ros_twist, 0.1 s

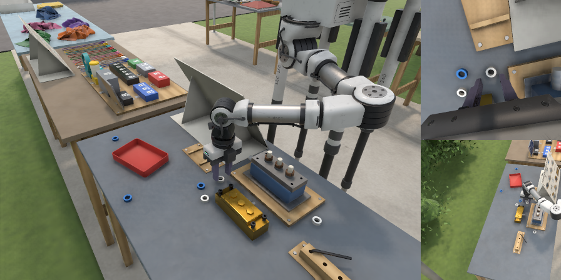R 621 85 39, 0 0 -100, -100 1 0, 38. Base. Camera 1037 599 639, -48 -66 -58, -81 58 0

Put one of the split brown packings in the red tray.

twist: {linear: {x: -0.059, y: 0.167, z: 0.175}, angular: {x: 0.00, y: 0.00, z: 0.00}}
gripper: {position: 0.038}
cmd_vel: {linear: {x: 0.000, y: 0.000}, angular: {z: 0.00}}
